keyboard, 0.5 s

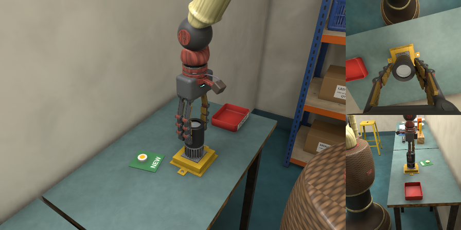R 44 451 627, 0 100 0, -71 0 -70, 68. Camera 567, -2 54 84, 100 4 0

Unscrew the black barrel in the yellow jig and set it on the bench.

> x49
